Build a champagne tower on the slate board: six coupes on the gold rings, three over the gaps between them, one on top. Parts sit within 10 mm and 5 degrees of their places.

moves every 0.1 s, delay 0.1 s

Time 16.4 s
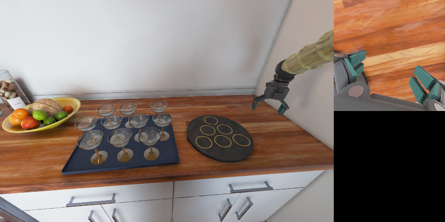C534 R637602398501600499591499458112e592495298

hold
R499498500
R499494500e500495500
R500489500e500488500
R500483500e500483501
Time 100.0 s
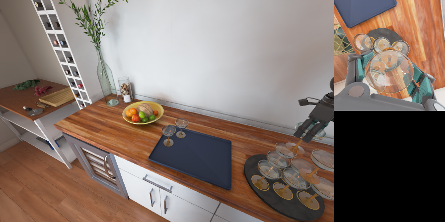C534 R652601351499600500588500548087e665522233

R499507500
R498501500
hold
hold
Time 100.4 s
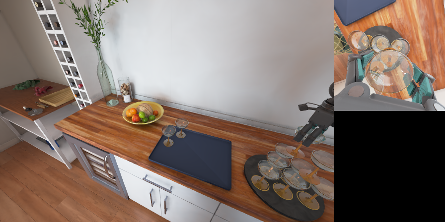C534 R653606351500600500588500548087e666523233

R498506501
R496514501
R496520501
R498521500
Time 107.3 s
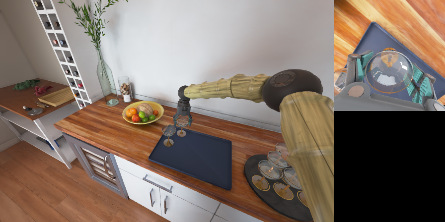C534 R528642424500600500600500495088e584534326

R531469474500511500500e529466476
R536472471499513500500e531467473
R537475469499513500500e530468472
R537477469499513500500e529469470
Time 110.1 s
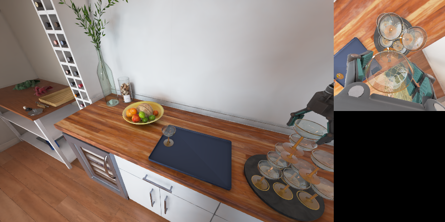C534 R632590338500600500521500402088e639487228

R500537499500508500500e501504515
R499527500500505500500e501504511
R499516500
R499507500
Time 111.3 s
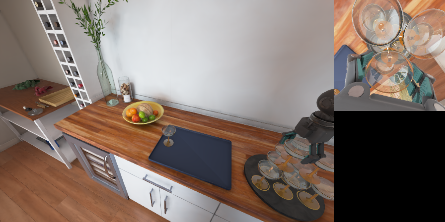C534 R633612337500600499511499401088e640489235

R499509500
R499505499
R499503500501500500524
R500502500
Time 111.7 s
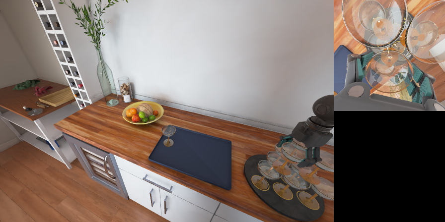C534 R634616337500600500511500401091e642492237

R500502500
hold
hold
hold
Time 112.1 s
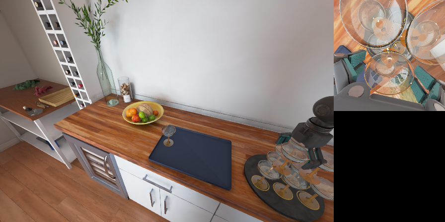C534 R633617337500600500511500401112e642492237

R499491500
R499483501
R494475503e494492493
R487470506e492491495
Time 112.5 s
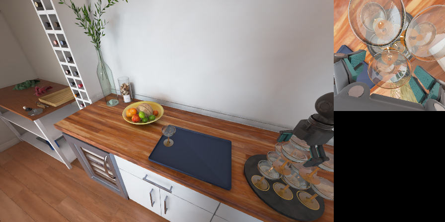C534 R632611338500600500511500401112e640489235

R476474512499496500500e489491504
R464482518499491500500e487493516
R457493523500487500500e487496525
R453500525500485500500e487499530
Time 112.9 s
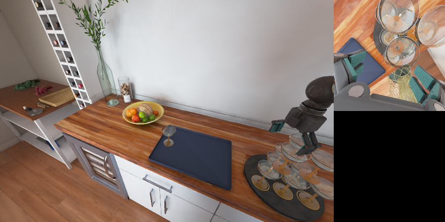C534 R621602344500600500520500402112e636487238

R452506525500484500500e487502534
R452509525500484500500e487504536
R452511525501484501500e487505536
R452511525501484501500e486507535
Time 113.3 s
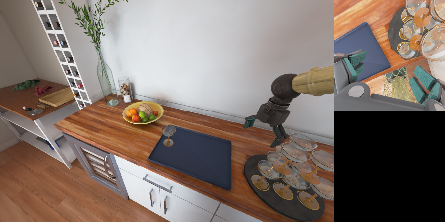C534 R601605354501600499543499410112e630487253

R452511524500484500500e484508536
R452511524500484500500e483509537
R453511525501484501500e483510536
R453512525501484501500e482511536
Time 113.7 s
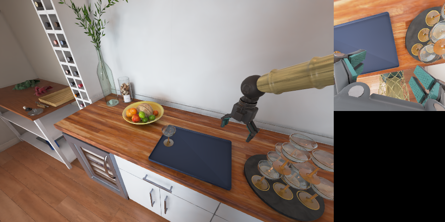C534 R578611366501600499566499425112e621491273

R453512525501484501500e480513536
R453511525501484500500e479514535
R453511525501484500500e478515534
R453511524500484501500e477516534
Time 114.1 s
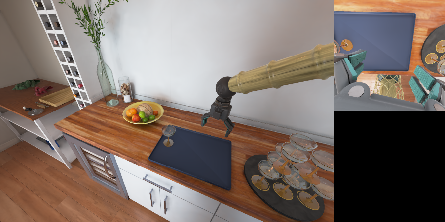C534 R560615376501600500580499440112e613495285

R453511524500484501500e475517533
R454512525501484500500e474518532
R454512525501484500500e474520531
R453511524501484500500e473521530
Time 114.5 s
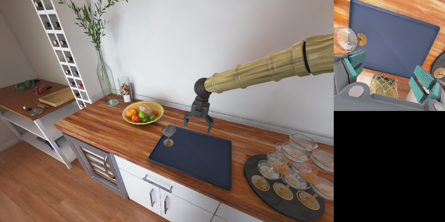C534 R539620387501600499592499462112e602503300

R454511524501485500500e472522529
R454513524501485501500e470523528
R454515524501484501500e469525528
R456516523501484500500e469527526
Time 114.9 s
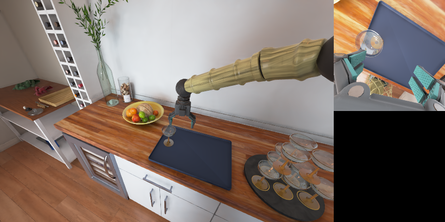C534 R519626397500600499599500485112e589512313

R463518520501487500500e473526523
R472519516501490500500e478523518
R483517509501494500500
R493515504
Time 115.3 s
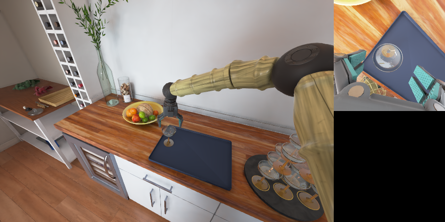C534 R504634405501600500600499503112e577524323

R499508501
hold
hold
hold
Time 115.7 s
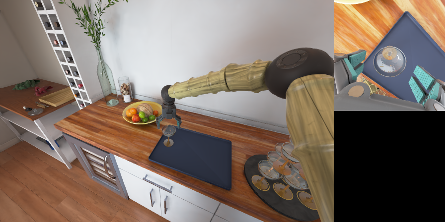C534 R503637406501600500600499504112e575526325

hold
hold
R501500500
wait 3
R500509500
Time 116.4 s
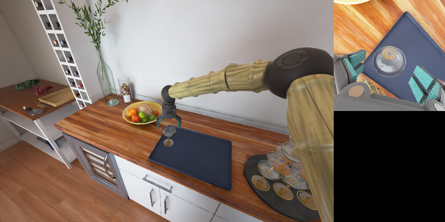C534 R503637406501600500600499504112e575526325

R501518500
R501525500
R500526500e501517507
R500521500e501515506
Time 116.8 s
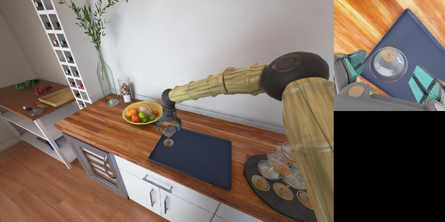C534 R504644406501600500600499504112e575529326

R501513500e500507503
R500505500e499503502
Re500501501
R500500500
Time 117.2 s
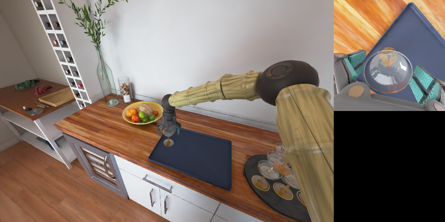C534 R504650406501600500600499504112e575534328

R500500500500500500473
hold
hold
hold
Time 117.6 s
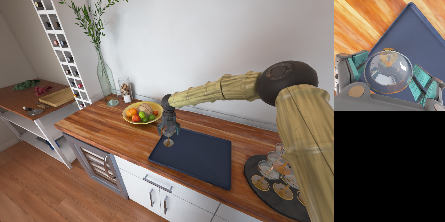C534 R503650406501600500600499504088e575534328

hold
hold
R500493500500500501490
R501484499500500501490
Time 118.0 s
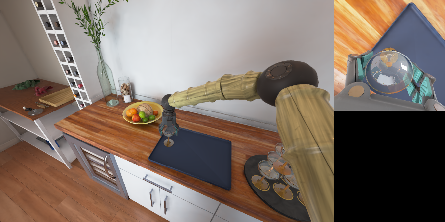C534 R503650406501600500600499504088e575534328

R507472496500500500490
R514463492
R525460488e525474481
R534463484e533475478
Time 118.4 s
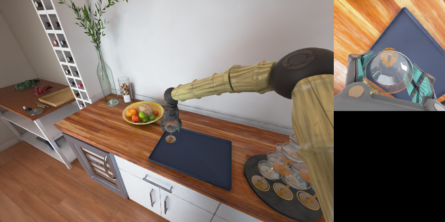C534 R508637404500600501600500504087e578526324

R541468481e536476475
R543470480e537477473
R543473478e537480472
R544475478e537481471
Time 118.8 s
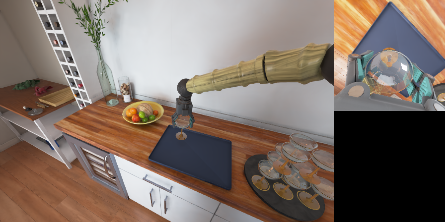C534 R525623396500600501600500504087e593515313

R546476479e536483470
R547476479e536485468
R546477478e535487467
R545477478e533488466
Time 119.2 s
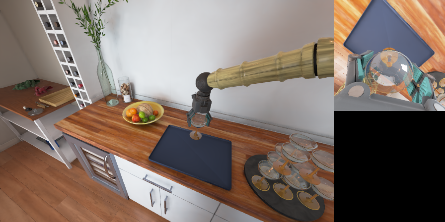C534 R545613386500600501600500504087e609507299

R545476478e532490465
R545476479e531492464
R545477479e530493464
R546477478e529494463
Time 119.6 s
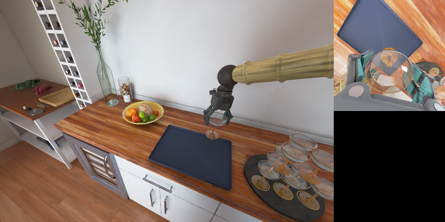C534 R564603377500600501600500504087e624503284

R545477478e527496462
R545476479e526497462
R545477479e524499462
R546476479e523500462
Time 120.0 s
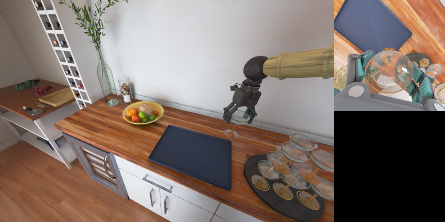C534 R584593368499600500600501504087e636501267

R546477479e522501462
R546476479e521502463
R546476478e519504463
R546477478e517505464
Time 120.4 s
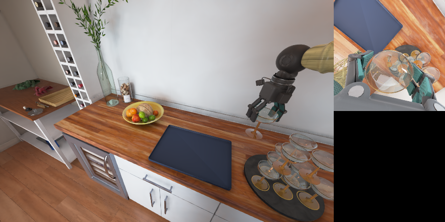C534 R603583359499600500600501504087e646502250

R546476479e516505465
R545476479500500499500e514506467
R545478479e513507468
R546481478e513509470
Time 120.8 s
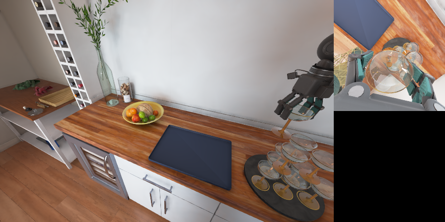C534 R623572349500600501600500504087e653504234

R546485478e513510472
R544493480e512512475
R536506484e511513481
R525516489e510514488
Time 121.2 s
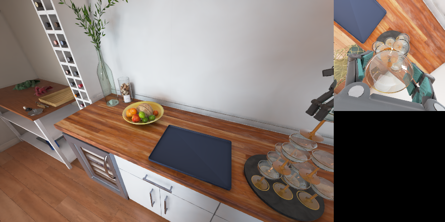C534 R644569340499600500600501504087e660510220

R513519495
R504516499
R499508500
hold
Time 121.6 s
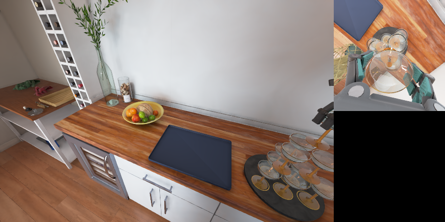C534 R647575338500600500600500504087e662513218

R499499499
hold
R500501500
R499506501
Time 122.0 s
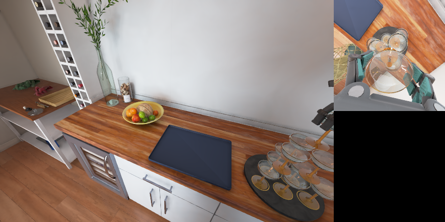C534 R647576338500600500600500504087e663514218

R498513501
R498518501
R499520501
R500516500e504507502
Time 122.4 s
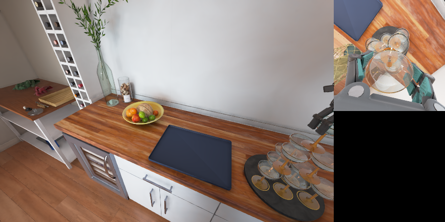C534 R647582338500600500600500504087e663515219

R499510500e504506501
R499506500
R499503500500500500525
R499503500
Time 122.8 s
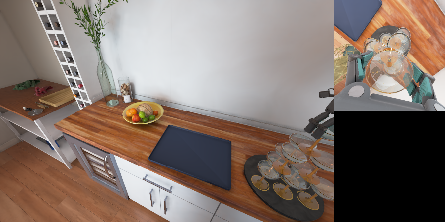C534 R647586338500600500600500504087e664517220

hold
hold
hold
hold
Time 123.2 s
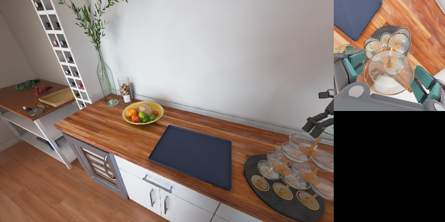C534 R647587338500600500600500504112e665517220

hold
hold
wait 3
R498499500
hold
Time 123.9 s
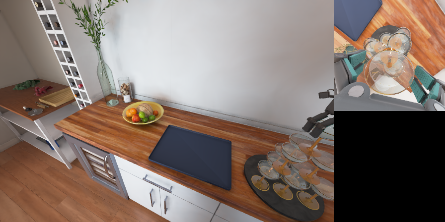C534 R647587338500600500600500504112e665517219

hold
hold
R499492500
R499482500
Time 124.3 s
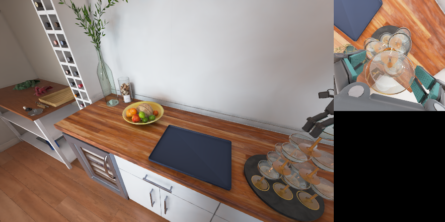C534 R647587338500600500600500504112e664517219

R497470501
R494463502e492488501
R482466508e490486509
R469474515e486482518
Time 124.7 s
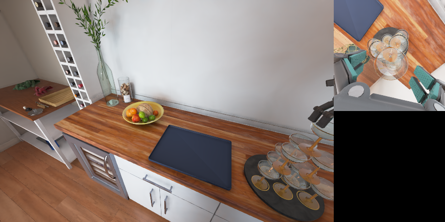C534 R645573339500600500600500504112e662513219

R457486520e484481525
R450494523e482482529
R449499524e481483532
R450499524e481485532
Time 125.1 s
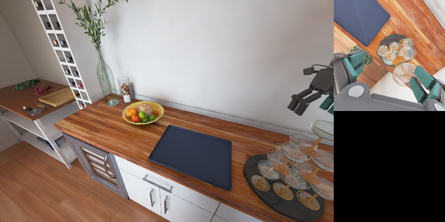C534 R624568349500600500600500504112e653503232

R450500523e480486532
R451501522e479487532
R455500520e480489528
R462499517e483492524
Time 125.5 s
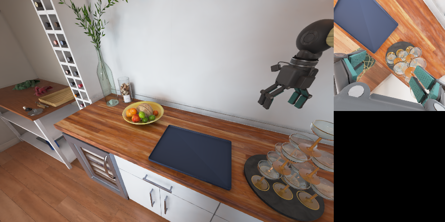C534 R606568358501600500600499504112e646498243

R473499512e487495518
R484500508e492497512
R492500504
hold
